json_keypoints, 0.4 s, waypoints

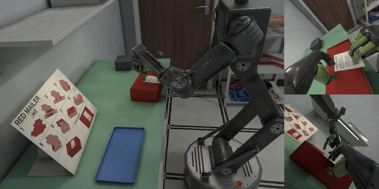R 397 -2 892, 83 -1 -56, 56 7 82, 25, tips 16 29 124, 23 68 125, 6 68 124, -10 41 61, -22 40 55. L 498 16 929, 2 -3 -100, -16 99 -3, 28, tips 15 -24 124, 25 -65 124, 7 -69 125, -10 -40 66, -21 -39 60. Base. Camera 308 1133 1517, 16 -83 -53, -99 -13 -8
{"right": {"points": [298.2, -0.1, 959.6, 384.9, -3.2, 873.8, 409.9, -0.2, 910.5], "thumb": [15.8, 28.6, 123.6], "index": [23.2, 68.0, 124.9], "middle": [5.8, 68.4, 124.4], "ring": [-9.6, 40.9, 60.5], "little": [-21.6, 40.2, 54.8]}, "left": {"points": [495.6, 19.5, 1048.8, 493.9, 39.7, 928.1, 501.7, -8.0, 929.7], "thumb": [14.8, -23.6, 124.2], "index": [24.8, -64.5, 124.4], "middle": [6.5, -69.4, 125.0], "ring": [-9.7, -40.5, 66.2], "little": [-21.2, -39.2, 59.8]}, "base": [0.0, 0.0, 0.000]}

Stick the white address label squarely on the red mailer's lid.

{"right": {"points": [294.2, 4.8, 959.4, 380.0, -0.7, 871.7, 408.8, 1.4, 915.2], "thumb": [14.9, 22.4, 124.5], "index": [23.5, 70.3, 125.8], "middle": [5.8, 70.4, 125.3], "ring": [-9.6, 40.8, 64.1], "little": [-21.7, 39.7, 57.9]}, "left": {"points": [493.8, 40.0, 1050.7, 491.3, 60.7, 930.0, 497.3, 11.2, 931.6], "thumb": [14.7, -23.7, 123.9], "index": [24.0, -69.4, 125.4], "little": [-20.6, -39.1, 59.1]}, "base": [-0.1, -0.1, 0.000]}
